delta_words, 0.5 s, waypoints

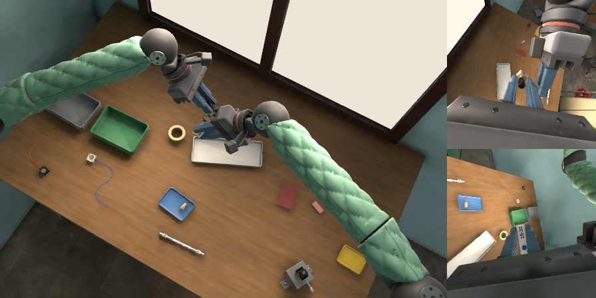R -9 1143 506, -78 62 11, -57 -77 30, 17. L 9 1106 567, 57 76 -30, -35 -11 -93, 18. Camera 1471, 4 93 37, 100 -4 0

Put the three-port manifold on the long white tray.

R right 1 up 1 tipaway 0 close 17 L right 0 tipaway 0 close 18
